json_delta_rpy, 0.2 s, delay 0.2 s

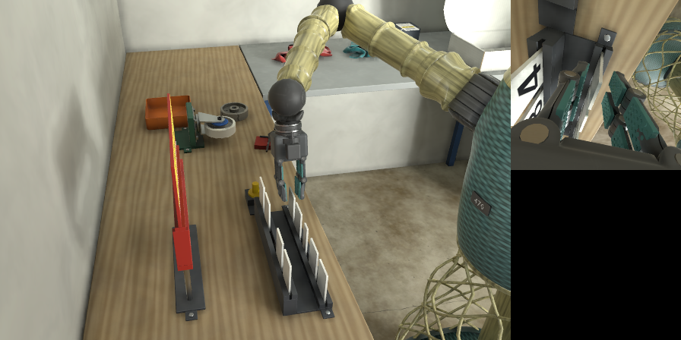R 556 -226 85, 0 26 -97, -100 5 1, 30. Camera 852 672 762, -19 -82 -55, -97 23 -1

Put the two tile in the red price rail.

{"arm": {"position": {"x": 0.7, "y": -0.1, "z": 0.0}, "grip": 0.00}}
